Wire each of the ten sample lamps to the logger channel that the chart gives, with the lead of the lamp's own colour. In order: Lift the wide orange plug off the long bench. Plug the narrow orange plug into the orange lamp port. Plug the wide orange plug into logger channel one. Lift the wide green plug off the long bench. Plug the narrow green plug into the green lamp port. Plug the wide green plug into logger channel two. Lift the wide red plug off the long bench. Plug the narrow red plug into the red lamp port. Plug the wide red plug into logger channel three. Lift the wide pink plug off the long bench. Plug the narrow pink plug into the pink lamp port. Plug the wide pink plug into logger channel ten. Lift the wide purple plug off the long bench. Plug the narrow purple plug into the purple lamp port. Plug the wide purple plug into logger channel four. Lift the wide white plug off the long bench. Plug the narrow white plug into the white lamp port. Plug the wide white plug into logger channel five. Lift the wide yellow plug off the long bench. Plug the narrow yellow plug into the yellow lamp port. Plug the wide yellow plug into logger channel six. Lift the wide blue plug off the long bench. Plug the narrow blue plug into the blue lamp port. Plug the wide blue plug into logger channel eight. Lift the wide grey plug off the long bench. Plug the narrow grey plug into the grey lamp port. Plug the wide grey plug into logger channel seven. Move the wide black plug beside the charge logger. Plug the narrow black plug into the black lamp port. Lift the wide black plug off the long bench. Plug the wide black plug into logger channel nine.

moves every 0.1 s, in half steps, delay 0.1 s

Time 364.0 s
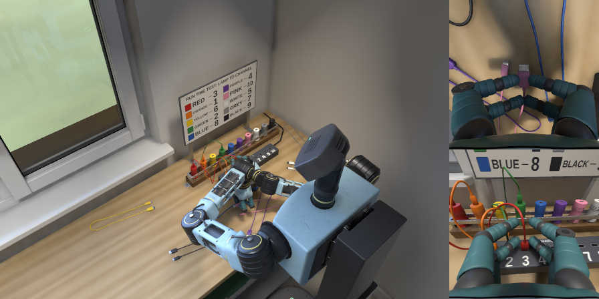C544 R511805537443524579581499559014t518485631i519515631m481516631r481485631e617799479 L515820491500600499456501590010t519513608i519486609m481493609r481506609e475764426

R505496491 L506480490489442505500
R512490483 L508476489487432506500
R521482470 L510472489486424507500
R532474456e530500488 L512464488481414507500e517488521
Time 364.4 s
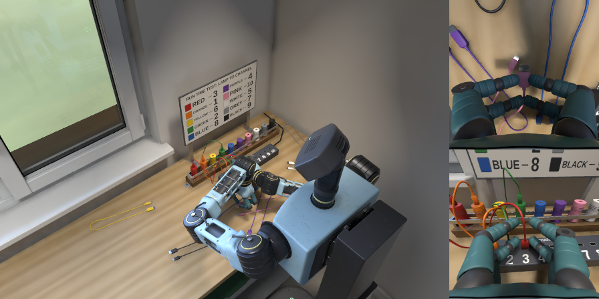C544 R512804536443524579581499559014t518485631i519515631m481516631r481485631e617799478 L516817490498600493430504571010t519513608i519486609m481493609r481506609e477764428

R543468442e541498485 L515458489476408505500e509464529
R548462446496498491500t500497500i500503500m500503500r500496500 L516448492470402503500e508446536
R547458464490492478500 L517440494465398501500e507442534
R541458489479484461500i500503500 L518432496461394496500e514462529
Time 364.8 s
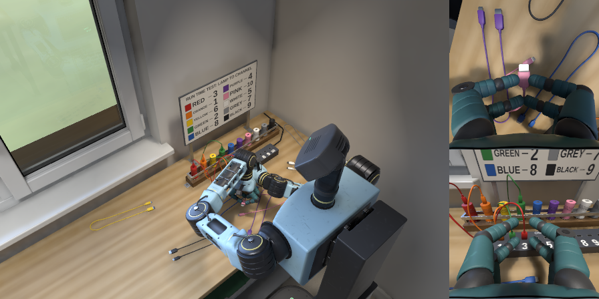C544 R518799528443526578581498559016t518483631i519516631m481517631r481484631e623799476 L518811488503598480404509528010t519513608i519486609m481493609r481506609e479761432

R534460511473472447500 L518428500457394494500
R527462516467458436500 L517420503455398488500
R525462506467446434500 L515414504455402484500
R527462487466434438500 L513402505454408478500
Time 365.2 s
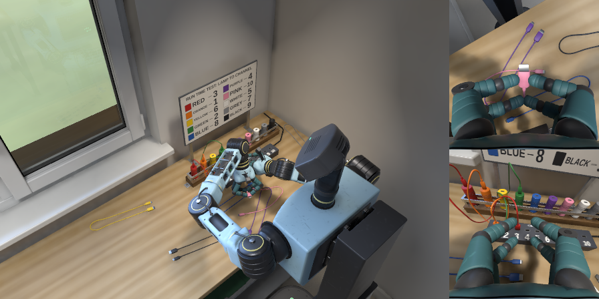C544 R523794529444552564569487571020t518482631i519518631m481519631r481481631e626794486 L521799488522591465405511470010t519513608i519486609m481493609r481506609e481755436

R532464469469424444500 L512392506456412472500
R537464452471416452500 L508380507460416466500
R544464439473410457500 L506370508463420460500e474494482
R550466428475406465500 L504360509466422456500e465496472
